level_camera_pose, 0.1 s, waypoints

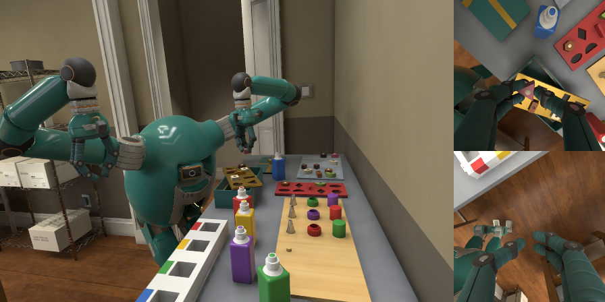R -328 181 631, 0 100 -1, -65 0 -76, 12, tips 0 -15 145, 12 14 146, -12 14 147. L 54 232 981, 1 100 0, 49 0 -87, 12, tips 0 15 145, 12 -15 146, -12 -14 146. Base. Camera 378, -2 23 97, 100 9 0
R418545408500600499435500424012t500500500i500500500m500500500 L513558495501600500549500413012t500500500i500500500m500500500 B500500500

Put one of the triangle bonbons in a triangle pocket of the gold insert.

R418545408500600499435500424011 L497565494500600499559500420000t500496498i500503499m500504499
